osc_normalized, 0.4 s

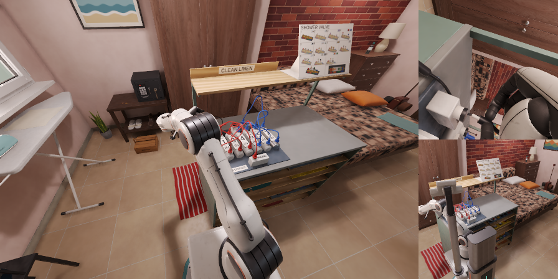R 752 -55 982, -19 -91 -37, 98 -21 0, 0, tips 25 51 154, 26 79 157, 9 65 88, -14 61 79, -31 60 72. Base. Head -15 43. Camera 23 136 1542, 71 -19 -68, -26 -97 0

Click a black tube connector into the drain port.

[-0.011, -0.075, -0.001, -0.037, -0.084, -0.044, 1.00, 0.007, 0.026, -0.018, 0.013, -0.032, -0.025, 0.000, 0.000, 0.000, 0.000, 0.000, 0.000, 0.000, 0.000, 0.000, 0.000, 0.000, 0.000, 0.000, 0.000]
